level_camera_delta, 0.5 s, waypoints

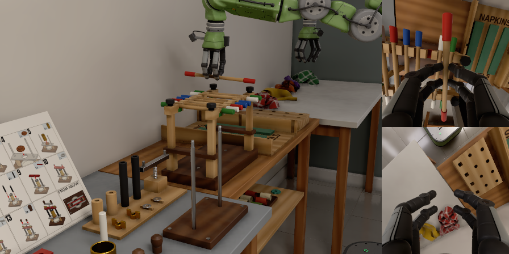R 536 264 2132, -3 100 -2, -90 -4 -44, 33, tips 18 -25 147, 18 25 147, -18 24 146, -18 -25 147. L 72 240 1551, -4 100 7, 37 -4 93, 6, tips 18 12 146, 18 -11 146, -18 -11 146, -18 11 146. Base. Camera 1301, 0 26 96, 100 2 0

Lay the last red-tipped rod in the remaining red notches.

R500500499500500500499t500499500i500500500m500499501r500501500 L494537447492515495494t500489495i500516492m500517492r500483492 B500500500
